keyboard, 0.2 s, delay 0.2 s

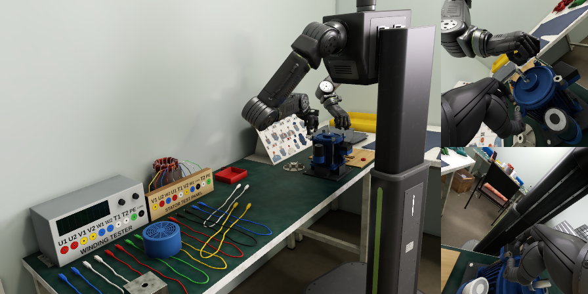R 503 438 1528, 3 99 -10, 37 -11 -92, 11, tips 15 23 91, 14 56 92, 5 37 62, -8 34 55, -18 33 50. L 370 438 1512, 7 99 8, -62 11 -78, 10, tips 14 -23 90, 15 -56 91, 5 -36 62, -8 -34 55, -18 -33 49. Base. Camera 627, -2 29 96, 100 8 0

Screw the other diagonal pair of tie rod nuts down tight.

R> a22 f1 w16 e4 L> d22 f1 s18
